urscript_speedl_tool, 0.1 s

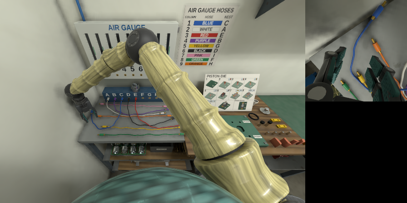R -436 617 481, 0 100 0, 76 0 66, 55. Base. Camera 1563, 0 70 72, 100 0 0

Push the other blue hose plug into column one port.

speedl(in_tool([-0.002, -0.004, 0.006, 0.03, 0.03, -0.03]), a=5)
rq_move(130)
set_base([0.000, 0.000, 0.00])
